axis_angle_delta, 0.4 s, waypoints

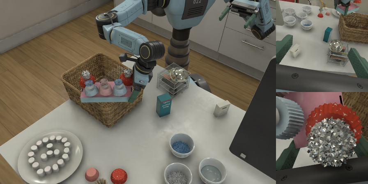R 466 -501 200, -12 -34 -93, -93 36 -2, 92. L 365 28 347, 41 -85 -34, -91 -41 -8, 110. Camera 1140 -743 913, -65 26 -71, 37 93 0

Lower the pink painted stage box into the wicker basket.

right position: -9.0 -1.1 -0.6; rotation: 0.03 0.03 -1.00 11.0; gripper: 8.8
left position: 0.0 0.0 0.0
